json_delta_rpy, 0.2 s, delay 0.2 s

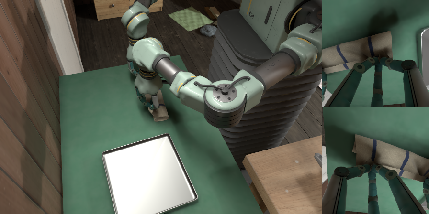R 524 -55 55, 0 5 -100, 17 99 5, 10, tips 0 -22 143, 5 -7 146, -5 -7 146. L 517 102 55, 1 -5 -100, -27 96 -5, 9, tips 0 21 143, 6 6 147, -4 7 146. Base. Camera 613 714 753, -14 -63 -76, -98 22 0

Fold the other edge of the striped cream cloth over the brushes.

{"right": {"position": {"x": 4.1, "y": 0.0, "z": -2.5}, "grip": 0.22}, "left": {"position": {"x": 3.6, "y": -0.1, "z": -1.9}, "grip": 0.22}}
